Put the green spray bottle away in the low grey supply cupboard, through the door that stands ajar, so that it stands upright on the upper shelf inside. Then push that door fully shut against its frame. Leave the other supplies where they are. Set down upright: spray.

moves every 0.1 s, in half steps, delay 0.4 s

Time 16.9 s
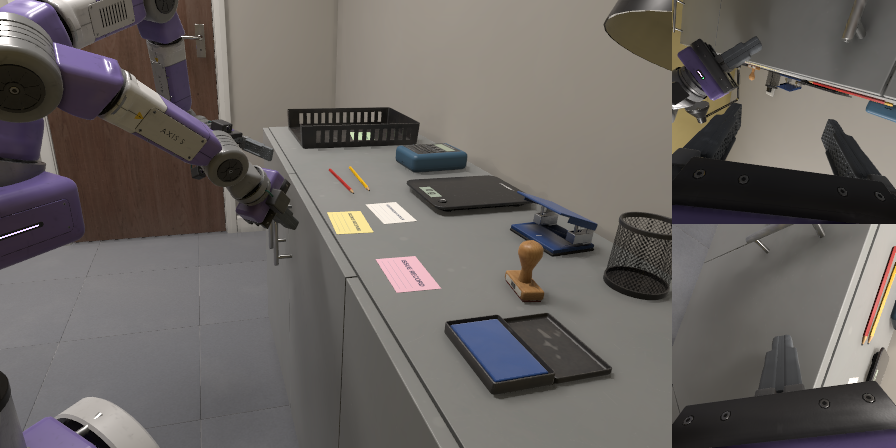C523 R481598472543571556537430561000e409518394 L459574504585518450549509587094e409495502

hold
hold
R473498493
R444492486500500500540
R429482480500500500540 L500500500
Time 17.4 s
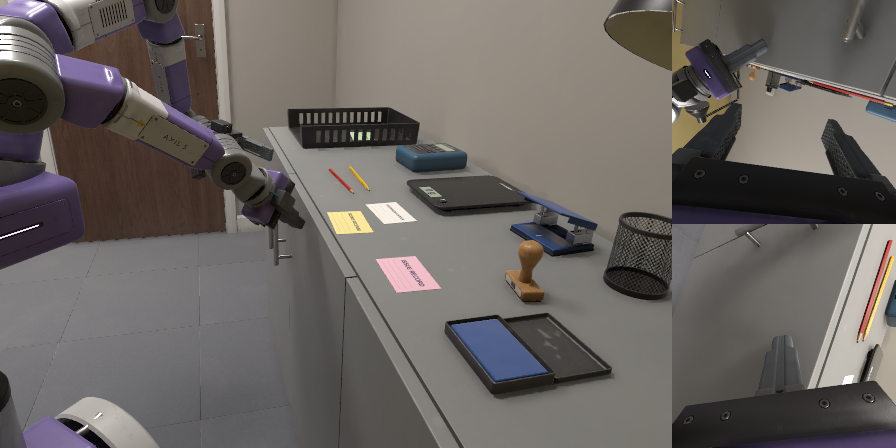C523 R484598473545569556536428559000e409522395 L459574504585518450549509587094e409495502

R425476479500500500540
R429472480500500500540
R437470481498500500540
R446470486498500500540
R456474489500500500540
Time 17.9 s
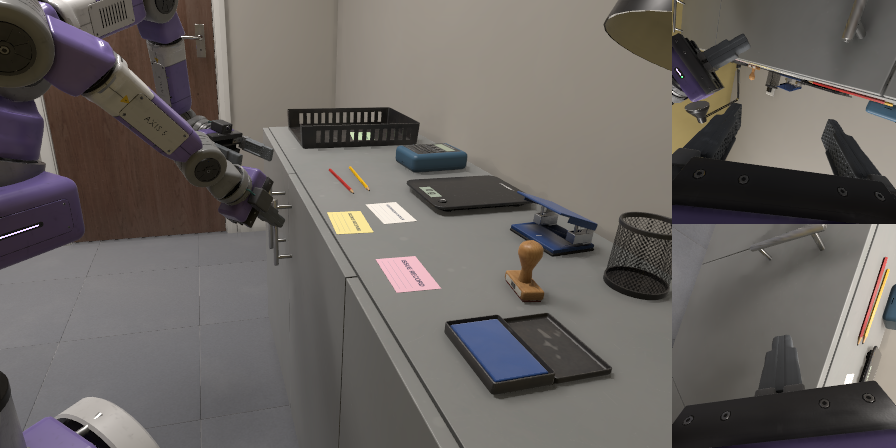C523 R474596470545569557536428559000e409509393 L459574504585518450549509587094e410495502

R475486495500500500540
R492496499500500500540
R500500500
R500500500e496498502
Re496498504
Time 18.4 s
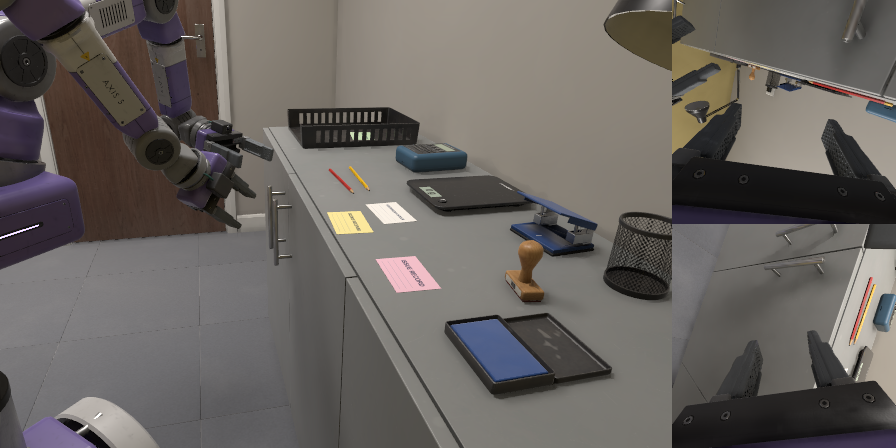C523 R458588465546569556536428559061e403490393 L459574504585518450549509587094e410495502

hold
hold
hold
hold
hold
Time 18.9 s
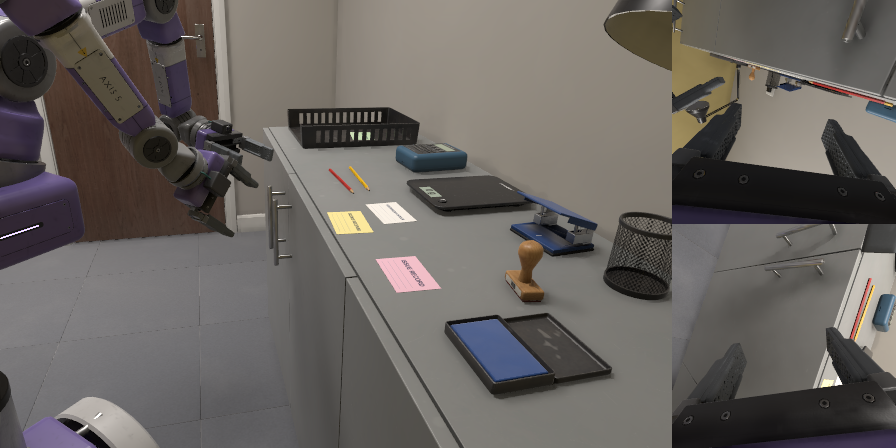C523 R457588465546569556536428559094e403489394 L459574504585518450549509587094e410495502

hold
hold
hold
hold
hold
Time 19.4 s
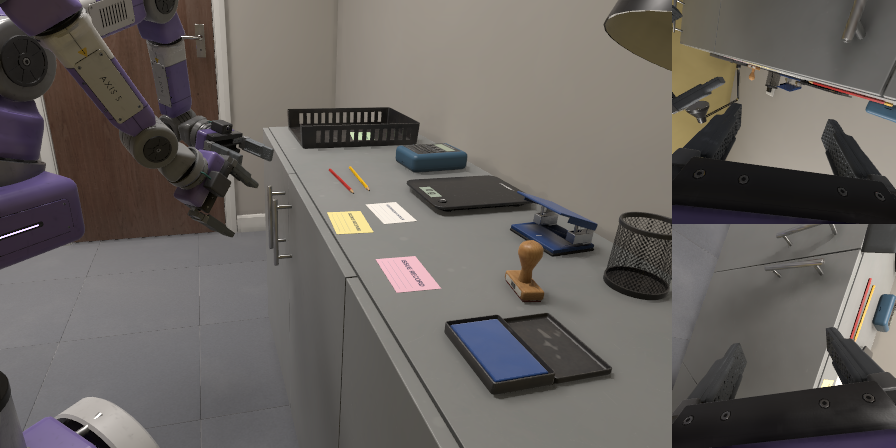C523 R457588465546569556536428559094e403489394 L459574504585518450549509587094e410495502

hold
hold
